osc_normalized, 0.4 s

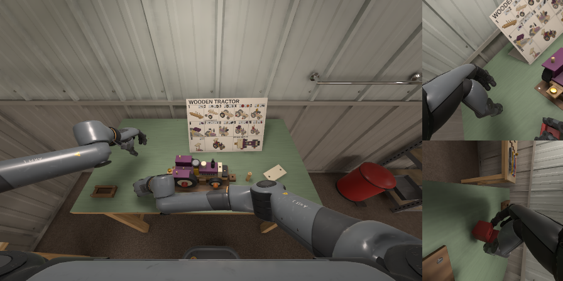R 421 294 858, 65 18 -74, -38 92 -11, 22, tips 16 20 124, 26 70 125, 6 45 63, -14 43 56. L 520 316 1012, 0 -1 -100, -98 18 0, 45, tips 17 -17 123, 26 -78 125, 6 -78 125, -13 -40 67. Base. Head 0 50. Camera 127 0 1528, 64 0 -77, 0 -100 0

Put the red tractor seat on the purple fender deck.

[0.000, 0.000, 0.000, 0.000, 0.000, 0.000, 0.28, 0.004, -0.058, 0.001, 0.008, 0.072, 0.000, 0.000, -0.009, 0.034, -0.001, -0.013, 0.032, -0.037, -0.008, -0.034, 0.000, 0.001, -0.228, 0.34, -0.001, -0.039, 0.000, -0.001, 0.040, 0.000, 0.000, 0.036, 0.000, 0.000, 0.000, 0.000, 0.000, 0.000, 0.000, 0.000, 0.000]
